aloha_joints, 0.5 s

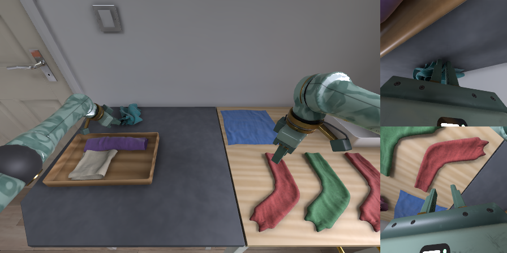R joints 89 57 -73 114 127 -121 57, 473 -267 134, 1 0 -100, -65 76 -1, 35. L joints 77 26 -48 30 86 -61 -35, 764 357 18, 55 -20 -81, 61 76 22, 10. Torso joints 240. Base. Head 0 42. Camera 193 0 500, 74 0 -67, 0 -100 0
[1.349, 0.459, -0.840, 0.524, 1.505, -1.069, -0.610, 0.09, 1.552, 0.993, -1.267, 1.998, 2.215, -2.119, 0.999, 0.31, 0.240, 0.000, 0.000, 0.000, -0.002, 0.733]

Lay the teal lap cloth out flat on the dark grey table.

[1.350, 0.455, -0.839, 0.518, 1.505, -1.069, -0.613, 0.05, 1.552, 0.993, -1.268, 1.998, 2.215, -2.119, 0.999, 0.31, 0.240, 0.000, 0.000, 0.000, -0.002, 0.734]
